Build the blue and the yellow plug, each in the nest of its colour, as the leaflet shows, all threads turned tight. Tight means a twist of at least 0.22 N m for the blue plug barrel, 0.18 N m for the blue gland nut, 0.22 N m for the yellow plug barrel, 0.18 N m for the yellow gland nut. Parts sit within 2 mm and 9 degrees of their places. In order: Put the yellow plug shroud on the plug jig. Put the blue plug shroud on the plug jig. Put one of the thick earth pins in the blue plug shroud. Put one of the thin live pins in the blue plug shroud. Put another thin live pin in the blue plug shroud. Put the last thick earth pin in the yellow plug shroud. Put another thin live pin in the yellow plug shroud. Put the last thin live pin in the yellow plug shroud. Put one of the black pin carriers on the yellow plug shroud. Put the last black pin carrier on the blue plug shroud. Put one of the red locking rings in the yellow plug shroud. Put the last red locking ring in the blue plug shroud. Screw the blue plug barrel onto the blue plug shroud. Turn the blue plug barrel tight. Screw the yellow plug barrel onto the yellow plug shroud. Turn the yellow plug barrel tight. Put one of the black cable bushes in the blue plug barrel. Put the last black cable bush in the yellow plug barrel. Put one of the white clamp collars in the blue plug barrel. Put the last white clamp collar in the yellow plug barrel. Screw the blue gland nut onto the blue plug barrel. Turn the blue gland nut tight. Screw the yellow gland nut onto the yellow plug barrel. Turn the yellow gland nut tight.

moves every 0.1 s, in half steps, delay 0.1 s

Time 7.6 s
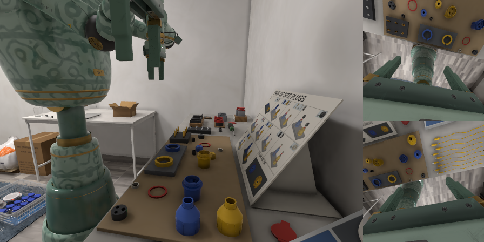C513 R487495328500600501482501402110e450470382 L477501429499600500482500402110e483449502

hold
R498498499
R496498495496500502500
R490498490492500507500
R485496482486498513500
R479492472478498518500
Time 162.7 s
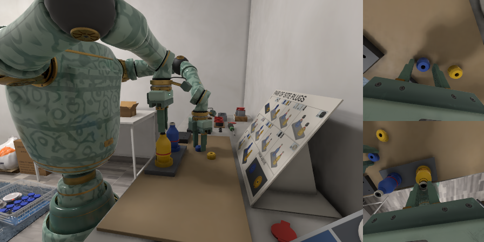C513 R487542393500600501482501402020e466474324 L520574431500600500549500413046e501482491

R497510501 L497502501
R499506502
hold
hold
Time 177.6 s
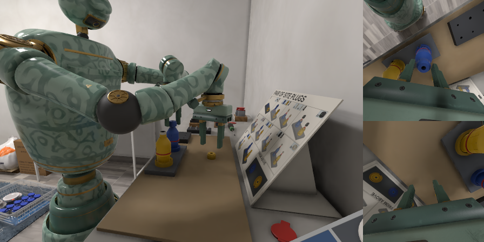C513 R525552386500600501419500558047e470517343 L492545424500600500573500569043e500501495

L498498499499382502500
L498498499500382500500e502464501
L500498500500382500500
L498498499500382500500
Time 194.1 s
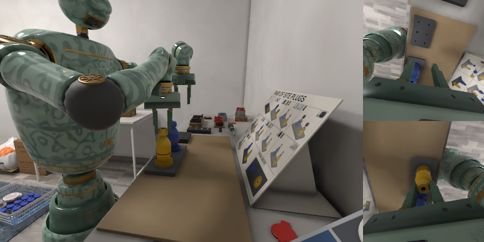C513 R487544393500600501401500484032e466510327 L503528452500600500598500482043e492495521

hold
hold
R500502500500550500500
R500502500500598500500
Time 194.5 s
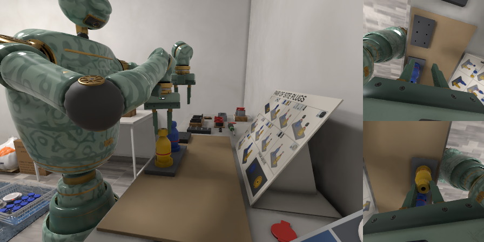C513 R486544393500600501401500488032e466511327 L503528452500600500598500482043e492495521

R498502499500616500500e502466488
R498502499500616500500
R498502499500618500500
R498502499500618500500
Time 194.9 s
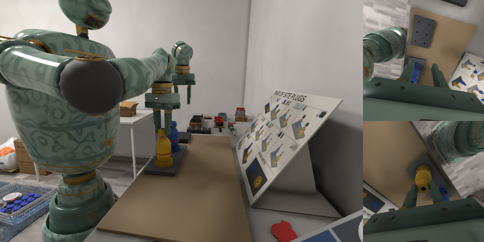C513 R487544393500600500426500567032e466503325 L503528452500600500598500482043e492495521

R498502499500618500500
R498502499500616500500e500466496
R498502499500616500500
R498502499500618500500
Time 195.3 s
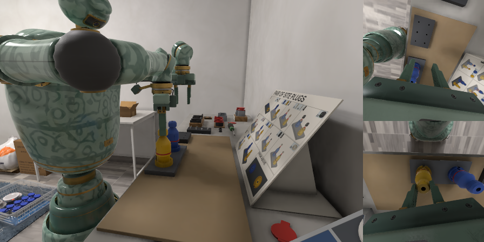C513 R487544393500600500504500600032e467494323 L503528452500600500598500482043e492495521

R497502501500616500500
R497502501500616500500
R497502501502616501500
R498502499502618501500
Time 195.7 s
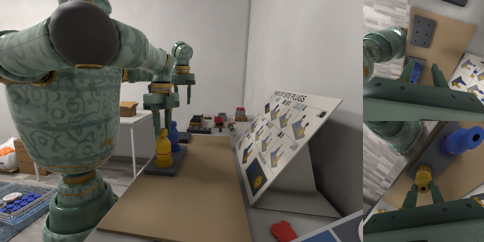C513 R487544393500600500579500561032e467485323 L503528452500600500598500482043e492495521

R500502500500616500500e500470504
R499502502500616500500
R497502501500616500500
R497502501500616500500
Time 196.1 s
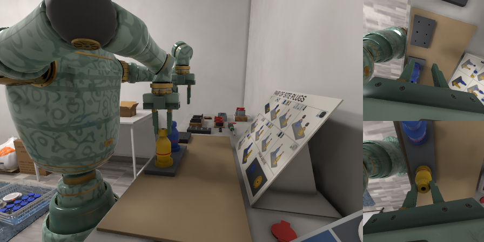C513 R487544393500600501598500479032e466477324 L503528452500600500598500482043e492495521

R499502502500616500500
R499502502500618500500
R500502500502616501500
R500502500502618501500
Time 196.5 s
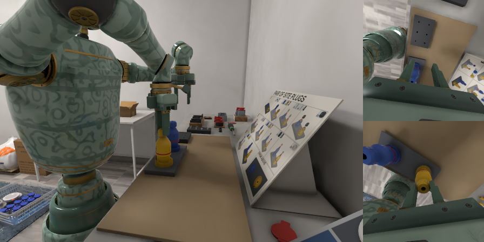C513 R486544393500600500547500412032e465468327 L503528452500600500598500482043e492495521

R499502502500618500500
R499502502500616500500
R499502502502616501500
R500502500502608501500
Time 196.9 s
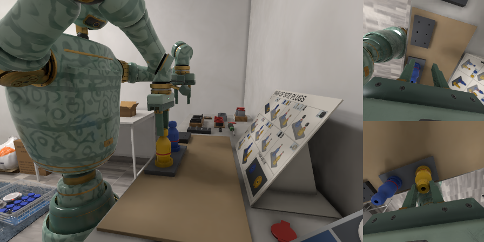C513 R486544393500600500462500408032e464459331 L503528452500600500598500482043e492495521

R500502500500568500500
hold
R498502499500504500500
hold
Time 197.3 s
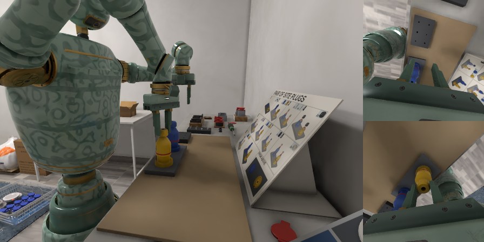C513 R486544393500600501428500431032e463453334 L503528452500600500598500482043e492495521

R500502500500498500511
hold
hold
R497498501
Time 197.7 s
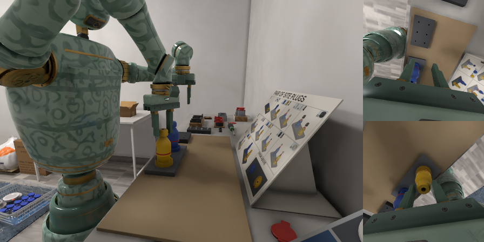C513 R487545393500600501428500431043e463454334 L503528452500600500598500482043e492495521

R497498501500492500500
R499498502500450500500
R500498500500406500500
R500498500498386499500
